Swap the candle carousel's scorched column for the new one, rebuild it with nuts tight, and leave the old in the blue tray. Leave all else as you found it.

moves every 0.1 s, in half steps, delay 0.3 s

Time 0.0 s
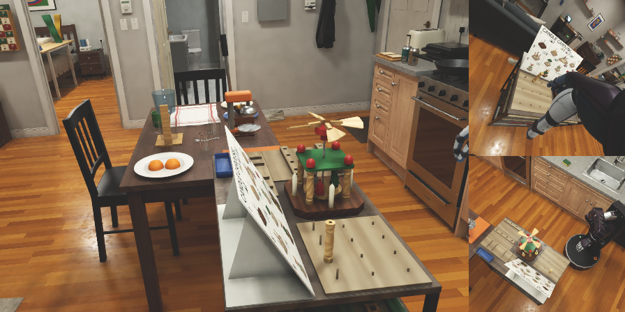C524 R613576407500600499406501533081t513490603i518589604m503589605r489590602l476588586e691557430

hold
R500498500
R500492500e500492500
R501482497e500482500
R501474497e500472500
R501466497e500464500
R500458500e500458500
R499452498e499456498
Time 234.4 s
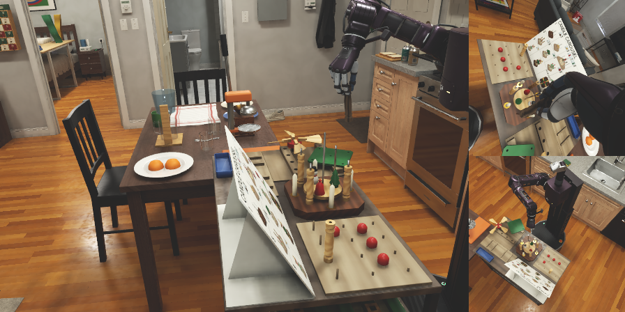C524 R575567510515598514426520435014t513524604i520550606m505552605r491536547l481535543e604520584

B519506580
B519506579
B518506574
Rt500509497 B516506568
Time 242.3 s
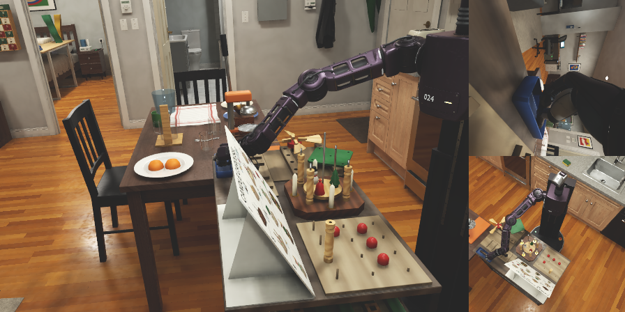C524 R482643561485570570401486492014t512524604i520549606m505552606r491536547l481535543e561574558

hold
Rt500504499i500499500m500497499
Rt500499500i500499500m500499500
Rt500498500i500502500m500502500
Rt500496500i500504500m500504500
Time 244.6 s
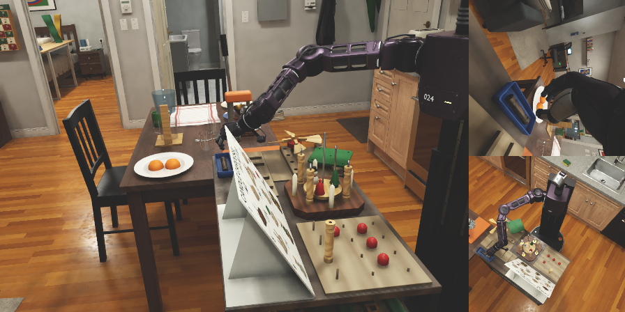C524 R488622557486585551401492485023t512522605i520557605m505557606r491534552l482533547e563555578

R557420449459478480500
R564432433468478480500
R569446420481478484500r500500501
R569460409492478486500
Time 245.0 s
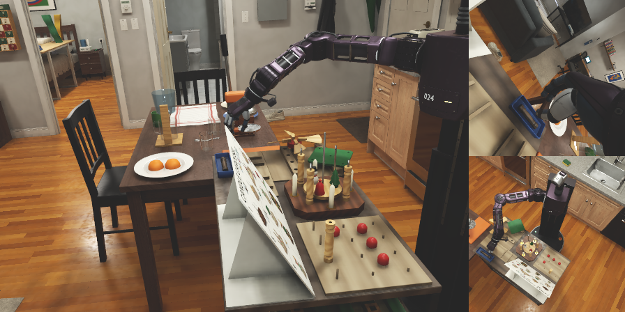C524 R497605550494598518404499472023t512522605i520557605m505557606r492533554l482532549e571546593

R571472404500480489500e482478473
R570478402504480490500e479472465
R571478404504480490500
R571478404504482490500
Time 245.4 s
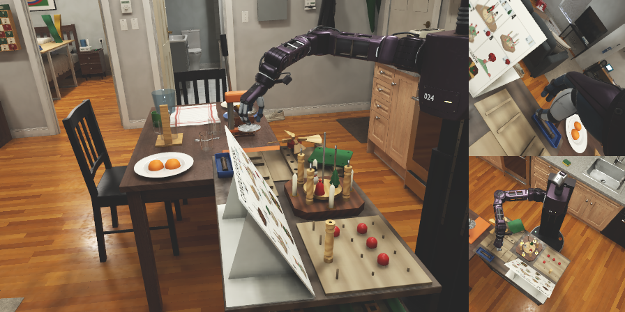C524 R511594535503600503409504458023t512522605i520557605m505557606r492533555l482532549e573543595

R570482400503482492500
R566488397502482495500e472478436
R559496396500482496500e472478425
R551504393499482498500
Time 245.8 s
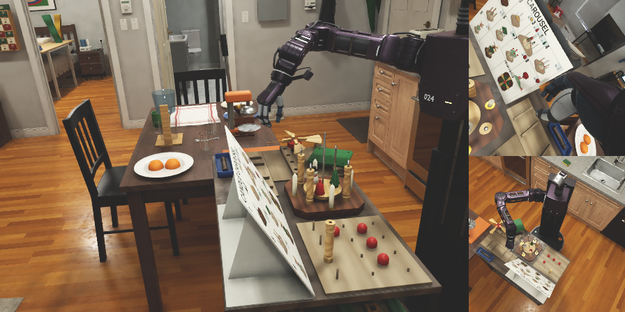C524 R523590518508599506415510448023t512522605i520557605m505557606r492533555l482532549e568538587

R544514391498482501500
R537522388494484502500
R530528388493486505500
R527532390491486506500e486514408
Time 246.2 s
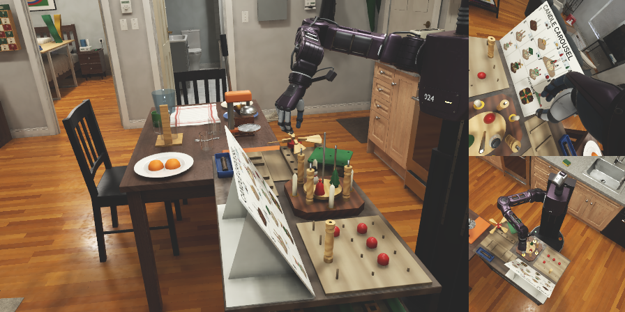C524 R537589495511599510424514437023t512522605i520557605m505557606r492533555l482532549e562534572

R526534388492486507500
R526536388492486507500
R524534389492486507500
R525534391492486507500
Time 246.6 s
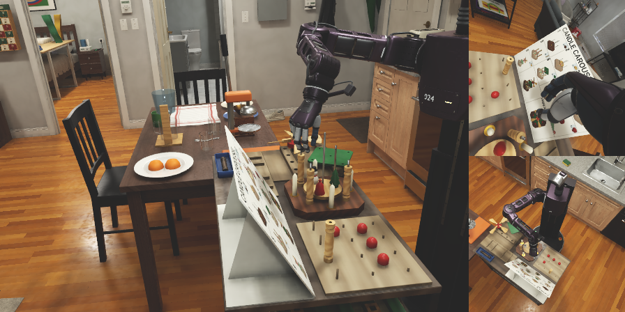C524 R543594473507599507431510428023t512522605i520557605m505557606r492533555l482532549e558536553

R519538393492488507500e515532410
R509548399493490505500e521540407
R497550417495494504500e522544426
R490544444e519540445
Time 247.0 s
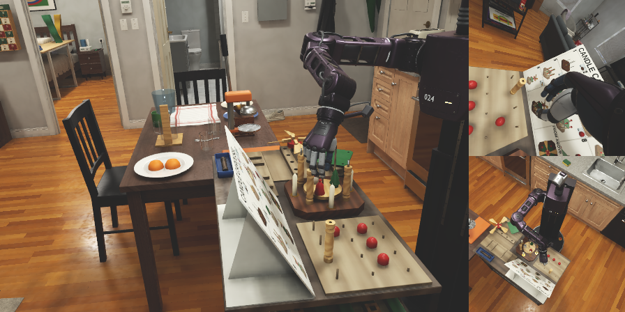C524 R547600453503600504437505422023t512522605i520557605m505557606r492533555l482532549e559542533

R490530470e511524469
R494514490
R497504499
hold
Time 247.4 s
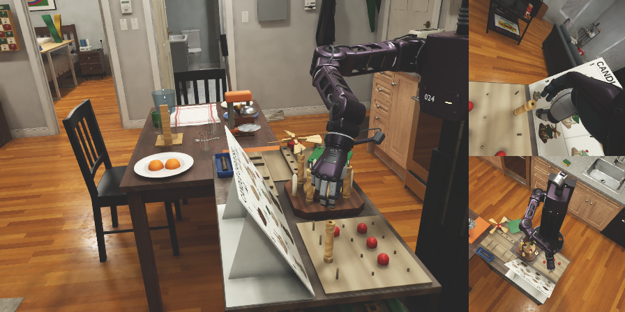C524 R548611433501600501442501419023t512522605i520557605m505557606r492533555l482532549e563550518

hold
hold
hold
hold
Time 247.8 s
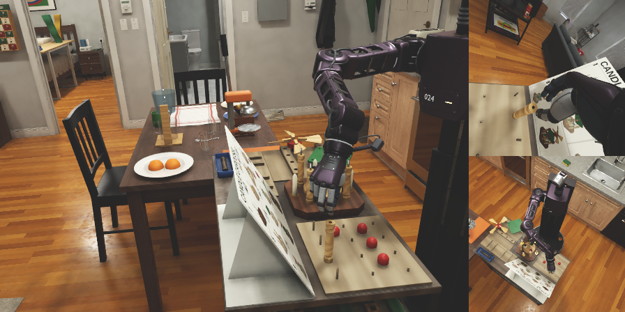C524 R547613431500600500442500419023t512522605i520557605m505557606r492533555l482532549e564551516

hold
R500500500
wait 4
Rt500494500i500506500m500506499
hold
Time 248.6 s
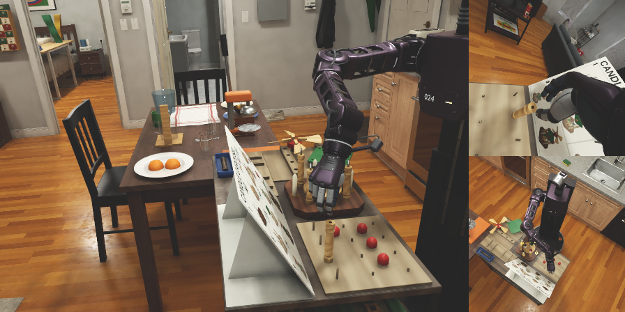C524 R546613431500600500442500419023t512522605i520557605m505557606r492533555l482532549e564552516

Rm500505500
hold
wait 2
R504508500
R508522499
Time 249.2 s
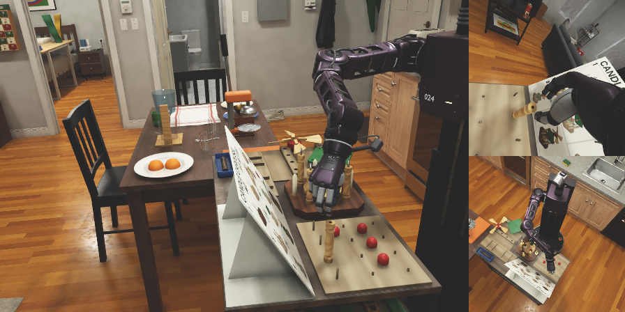C524 R546613431500600500442500419035t512516605i520563605m505563605r492533555l482532549e564552516

R508536499
R506544498
R504546498
R504542498
R502528499
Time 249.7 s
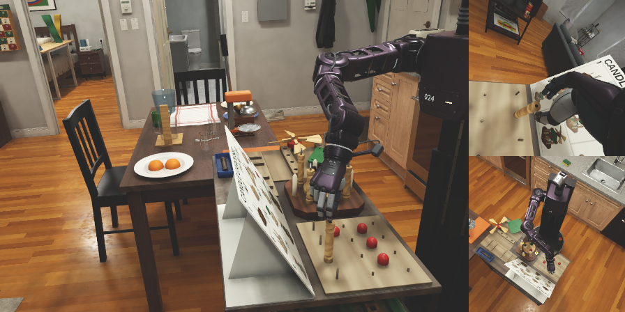C524 R547616431500600500442500419035t512516605i520563605m505563606r492533555l482532549e564554515

R503514501
hold
hold
hold
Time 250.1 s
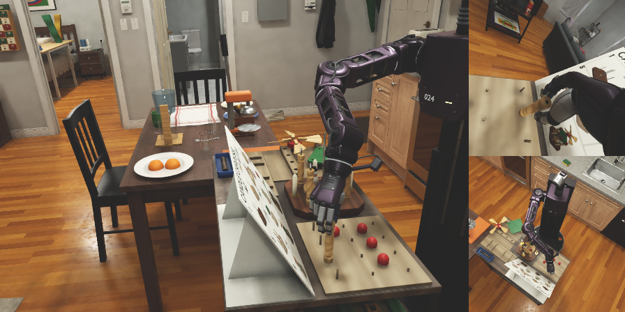C524 R547625431500600500442500419035t512516605i520563605m505563606r492533555l482532549e565560514

Rt500506500i500496500m500495500
hold
Ri500496501m500494500
Rt500505500i500496501m500494500
Rt500504500i500495500m500494500
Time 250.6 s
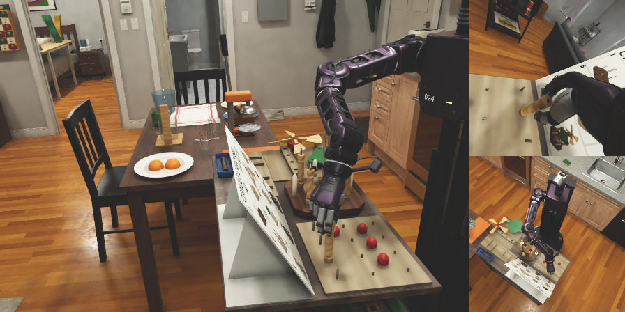C524 R547626431500600500442500419033t512517605i520563605m505562606r492533555l482532549e565560514

Rt500504500i500493500m500494500
Rt500504500i500493500m500494500
Rt500502500i500494500m500494500
Ri499498499m500499499
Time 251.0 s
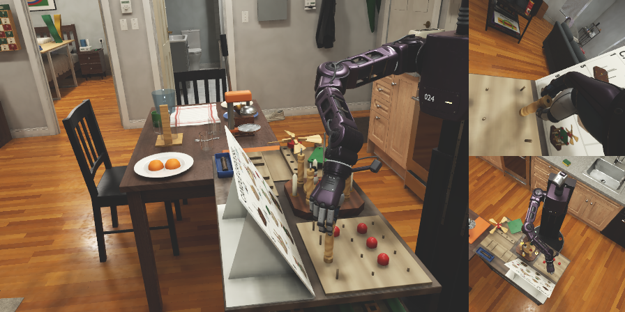C524 R547626431500600500442500419022t512523605i520558606m505556606r492533555l482532549e565560514

Rt501508497i499497498m500498498r499501499l500501500
R504496498t501512496i499496498m500497497r500500497l500500498
R504480498t501511497m500496498
R504462500i499494499l501500498
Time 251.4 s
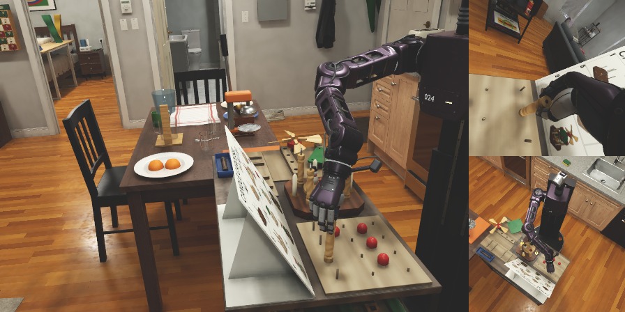C524 R547626431500600500442500419015t512524605i521552606m505550606r492533555l482532549e565560514

R503452501t501509498r500500498l501501498e495464509
R504444500r500500498
R508430503
R516416507500498500500i499494498r500500498l500500498
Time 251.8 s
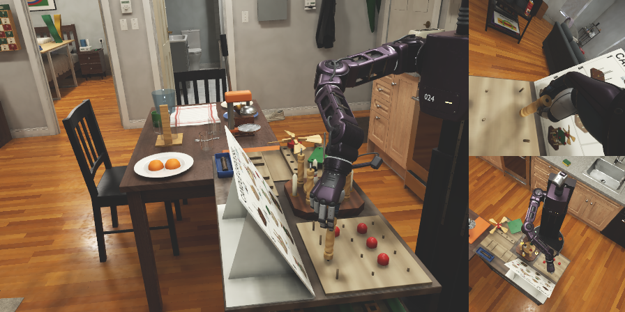C524 R547622431500600500442500419014t512526604i520553606m505551605r492533553l482532548e565558515

R522398511
R529388514502494499500e498426522
R542390519506486498500r499501498l500501498
R559398523507474497500
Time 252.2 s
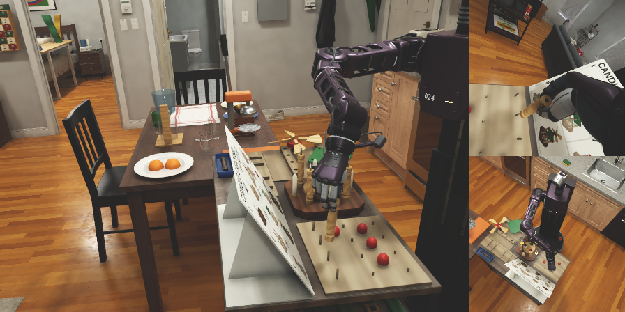C524 R548611432500600500442500419014t512525604i520553606m505551605r492533551l483533546e563549517

R575410526509460496500
R586422530512450497500
R593428531514446497500r500501499l500501499
R590434530513448495500
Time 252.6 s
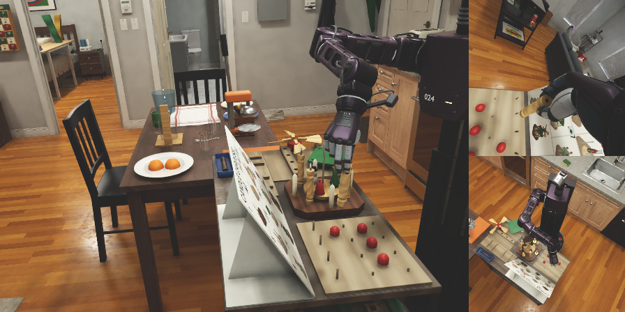C524 R555589435500600501448501415014t512525604i520553606m505551605r492534549l482534544e563535522

R574446524513456495500e508474503
R554462517509468496500e508478499
R529482508506484498500
R512494502
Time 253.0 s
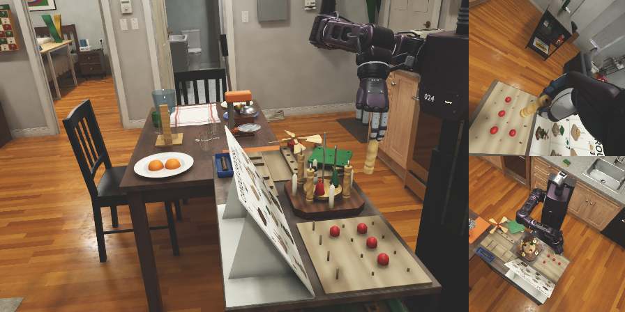C524 R573572442500600510483510402014t512525604i520553606m505551605r492535547l482535543e564528527

hold
hold
hold
hold
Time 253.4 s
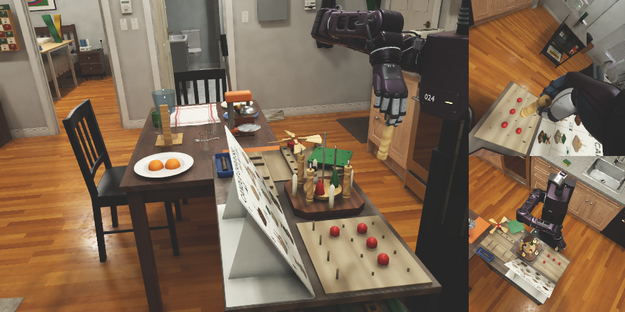C524 R580567445500599514497514401014t512525604i520553606m505550605r492535547l482535542e565525527

R506500498
hold
hold
hold
B499500497
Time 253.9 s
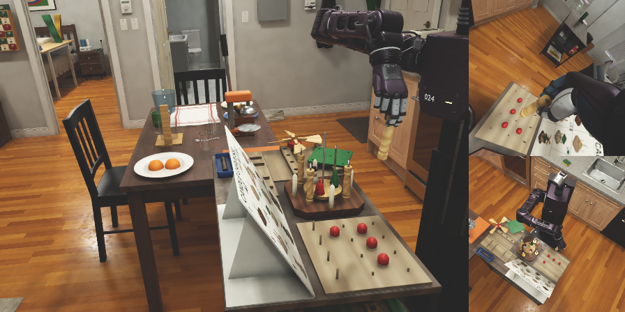C524 R580567445500599514497514401014t512525604i520553606m505550605r492535547l482535542e565525526

B497499489
B494499476
B491498463
B488498451
B485497440
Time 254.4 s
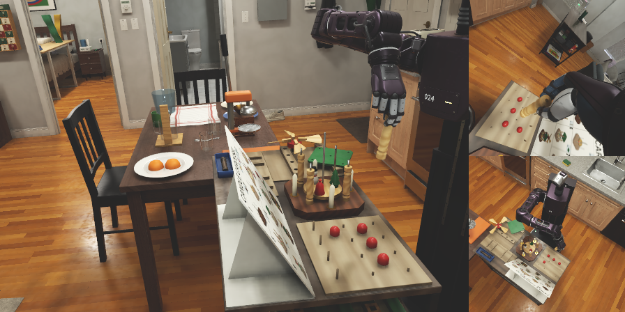C524 R580567446500599514496514401014t512525604i520553606m505550605r492535547l482535542e565525528

B483497433
B482497426
Rm500497499r500501499 B481497422
B480497420
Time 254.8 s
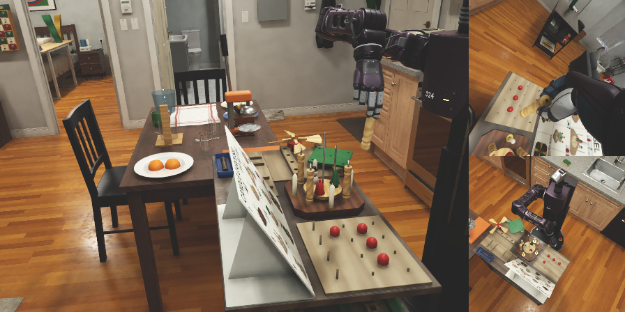C524 R574567464503599514481514403014t512525604i520553606m505550605r492535547l482535542e571525544

B480496420
B481497423
B482497429
B484497435
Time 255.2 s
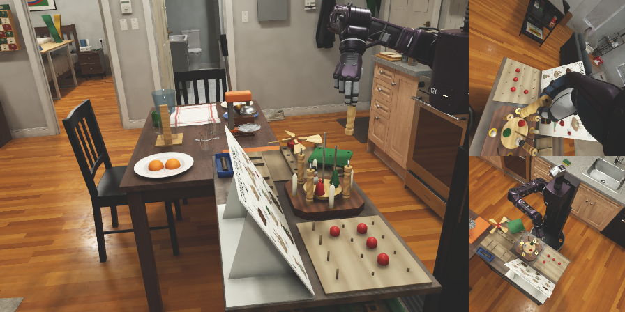C524 R571567486505599513462514409014t512525604i520553606m505551605r492536547l482535542e586525568

B486497444
B489498455
B492499468
B495499480
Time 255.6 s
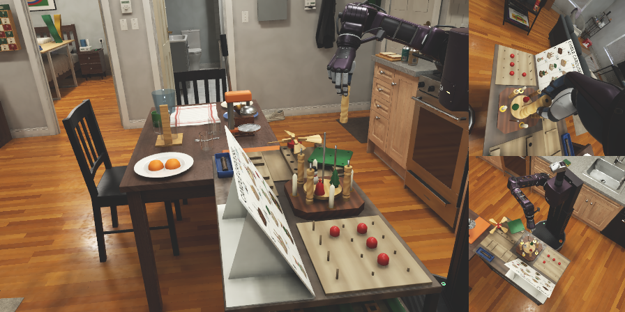C524 R574567511508599512444514418014t512525604i520553606m505551605r492536547l482535542e605525588

hold
hold
hold
hold
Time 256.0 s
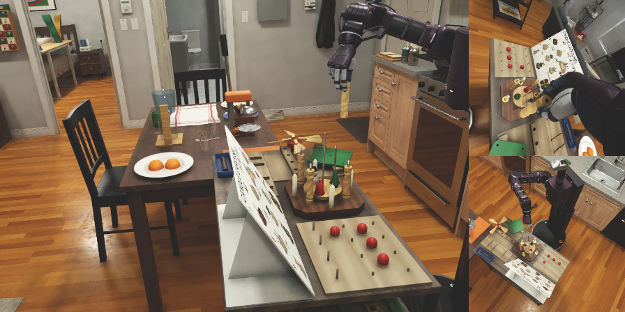C524 R577567523509599511435514425014t512525604i520553606m505551605r492536547l482535542e615525596

hold
R498514494494500502500
R490532491489500505500t502515495i499492497m500495498r500500501l500500501
R483550490485500506500t503519494i498490497m500493498
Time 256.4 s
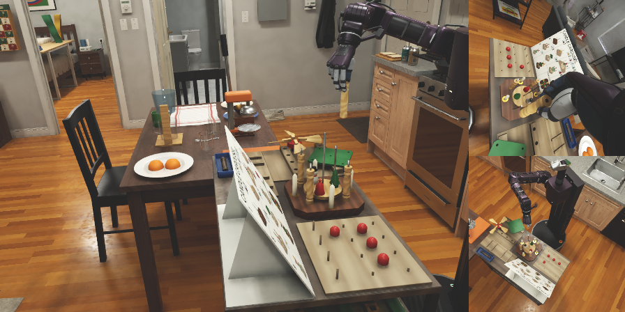C524 R576567523509599511436514425014t512525604i520553606m505551605r492536547l482535542e616525596

R480558489483500507500
R485558489486500508500i498489497
R492554490490500506500i498488496m499492497r500501499
R498544494
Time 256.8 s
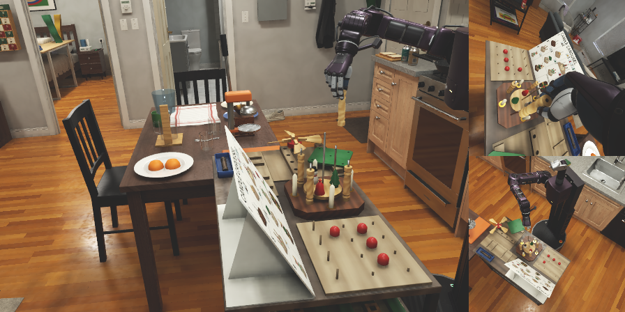C524 R574574521506600503435506424013t513526604i520553606m506551605r492536547l482535543e615530598

R501534497
R501520497
hold
hold
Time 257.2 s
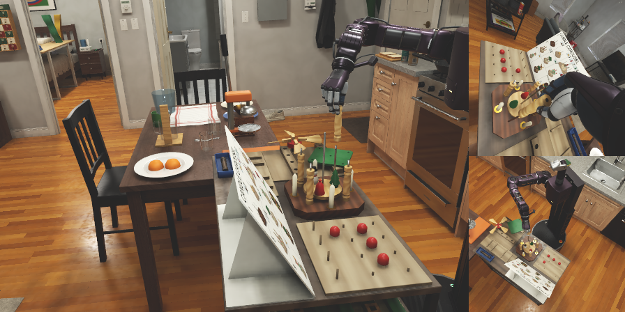C524 R571584520503600497435500424013t513527604i520553606m505550606r492536547l482535543e613539600

hold
hold
R504502500500500504500e505492507
R506504500499500507500
R506504500
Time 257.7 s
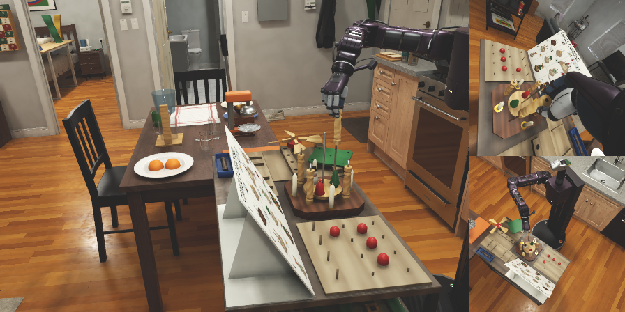C524 R571587520503600497435500424013t513526604i520553606m505550606r492537547l482535543e613540600

R504502498
R501504497t501518493m500494497
R501506497
R501506497
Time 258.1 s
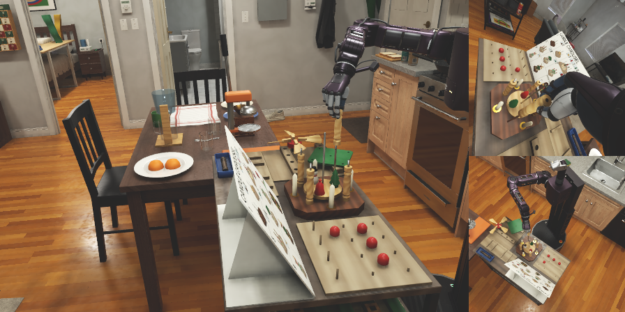C524 R572587520500600496435497424013t513526604i520553606m505550606r492537547l482535543e614539601

R501506497
R501504497
hold
hold
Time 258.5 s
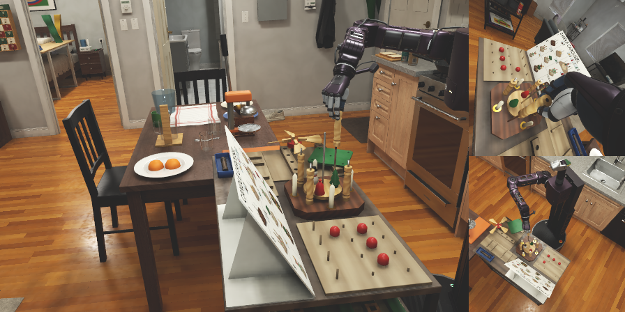C524 R572588520500600496435497424013t512527604i520553606m505550606r492537547l482535543e614540601

R501494497
R504488498
R503488497
hold
R501498497
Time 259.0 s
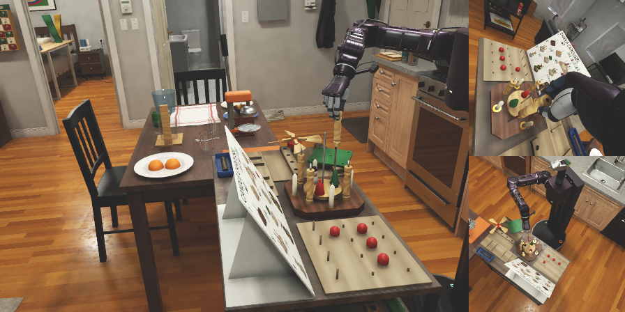C524 R572588520500600496435497424013t512527604i520553606m505550606r492537547l482535543e614540601

hold
hold
R502500499499500503500
R502502499
R502502499499500503500t503517494m500493497
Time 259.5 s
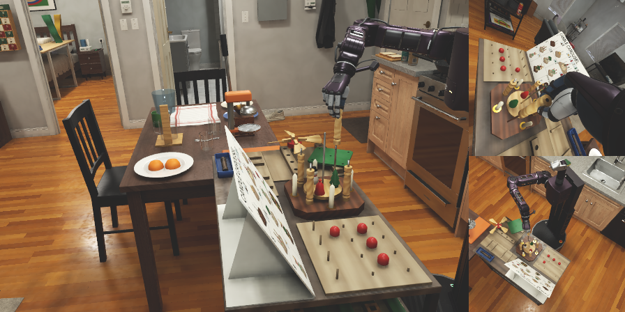C524 R572587520500600496435497424013t512527604i520553606m505550606r492537547l482535543e614539601

R501504497
R501504497
R501506497
R501506497
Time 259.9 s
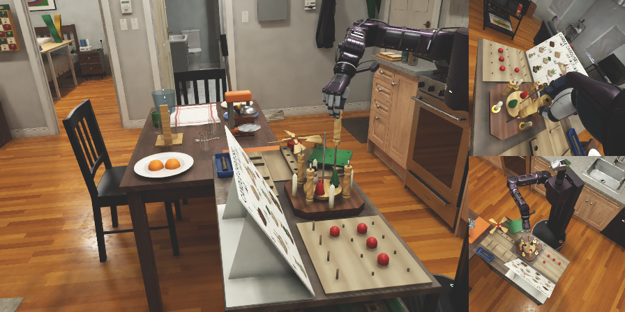C524 R572587521498600495435495424013t512527604i520553606m505550605r492537547l482535543e614540602

R501506497
hold
hold
hold
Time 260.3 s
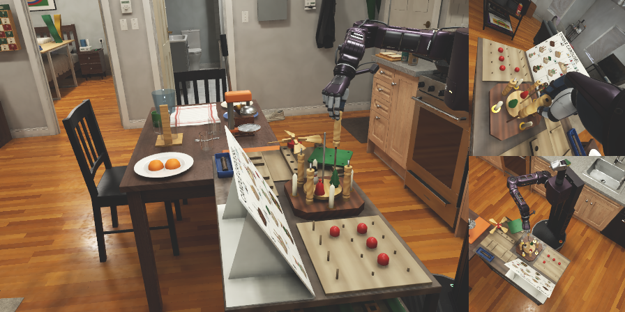C524 R572589521498600495435495424013t512527604i520553606m505550605r492537547l482535543e614541602

R509504501500500504500
R513510501497500510500
R513512501
R509510501498500505500
R504510498
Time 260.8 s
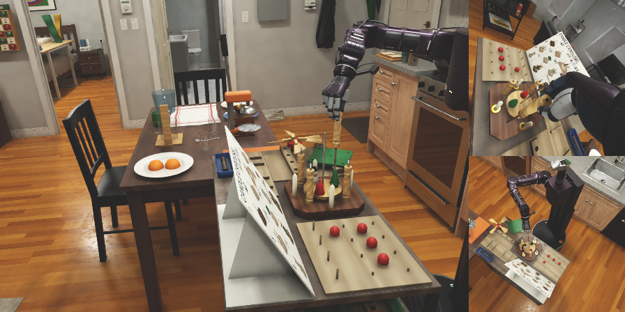C524 R572589521497600495435495424013t512527604i520553606m505550605r492537547l482535543e614541602

R503510497
hold
hold
hold
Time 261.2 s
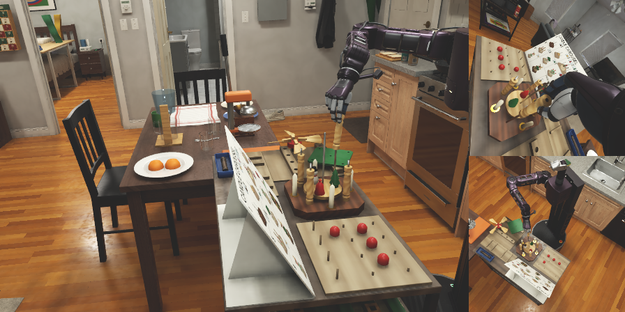C524 R574591521493600494435491424013t512527604i520553606m505550605r492537547l482535543e615543604

R494510496502500495500t502514496i499490497m500494498
R489522494504500490500t502512496i499491497m500495498
R489540494t502511497i499492497m500496498
R496550495t502510497
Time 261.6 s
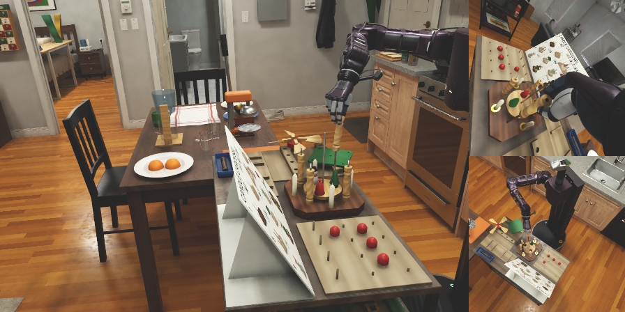C524 R574592521493600494435491424013t512527604i520553606m505550605r492537547l482535543e615544604

R501558497t502509498i498493498m500497499e496530495
R501558497500500500500
R501560497t501509498i498494498m500498499
R501560497
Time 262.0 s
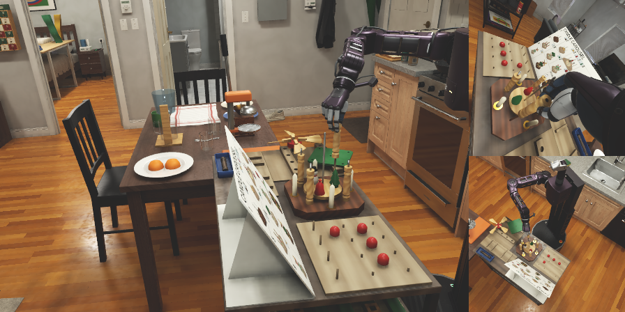C524 R572600521498600496435495424013t513526604i521553605m505550605r492537547l482535543e613547602

R501556497t501508498r500499500
R501550497
R504540498r500499501
R504530498
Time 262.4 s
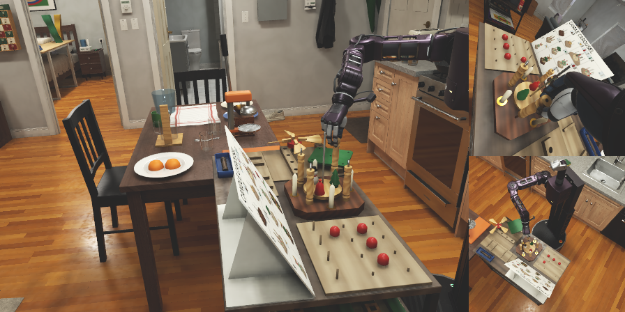C524 R572610521498600496435496424014t513525605i520553606m505550605r492537547l482535543e613555601

hold
Rt502508498
R501500497
hold
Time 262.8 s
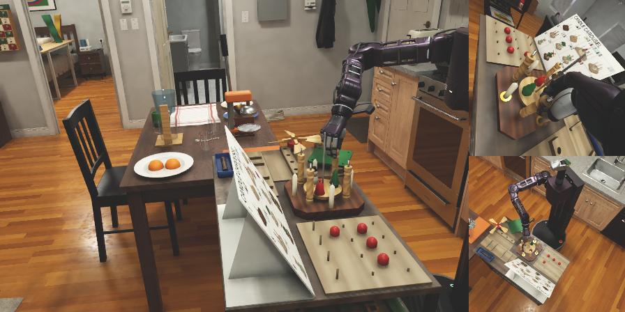C524 R572621521498600496435496424014t512525605i520553605m505551605r492536548l482535543e613561600

hold
Rt501504499i500497499m500499499
Rt499500500i500499500m500500501
R503498497t500498500i500502500m500502500
Rt500496500i500504500m500504500
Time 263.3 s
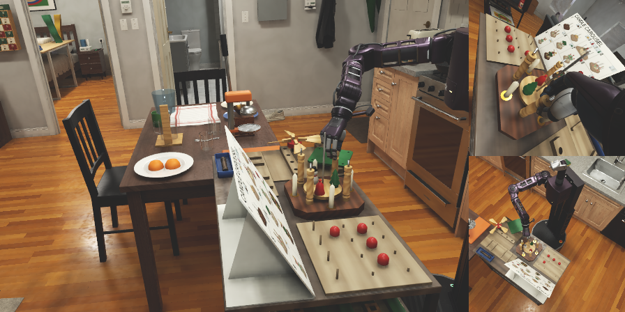C524 R572621521498600496435496424014t513525605i520553605m505551605r492535548l482535543e613561600

Rt501494500i500506500m500508499r500500502l500500501
Ri500504500r500500503l501498503
Rt500498500m500504500r500499503l500499503
Rr500498503l501498503
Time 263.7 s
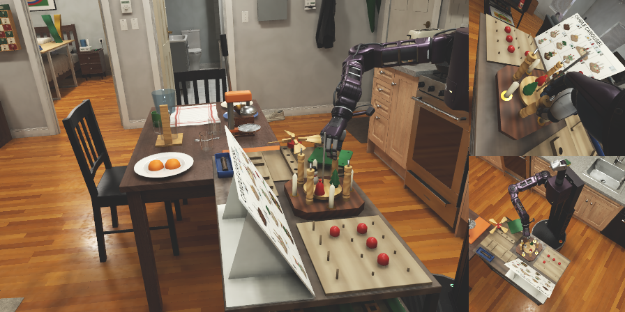C524 R572621521498600496435495424017t512524605i520554606m505552606r492535548l482535543e613561600

Rr500498503l500498503
hold
R501488497r500500502l500500501
R501468497r500500502l500500501
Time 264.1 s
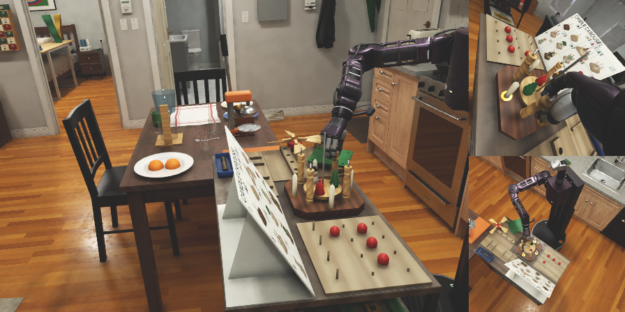C524 R572621520498600496435495424028t513519605i520559605m505559605r492534551l482534546e613561600

R502448499502498499500
R503438503l500500501e497446503
R504438516511490495500e500436504
R511450537526480489500l500501501
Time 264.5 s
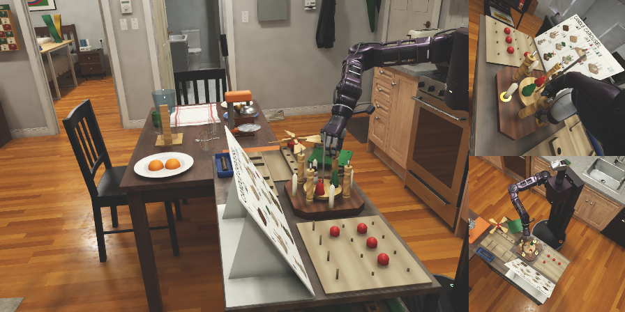C524 R572620520498600496435495424027t512519605i520559605m505559605r492533554l482532548e613560600

R516464556540468482500
R522482569547460477500
R525488572550454480500
R527494571550452484500
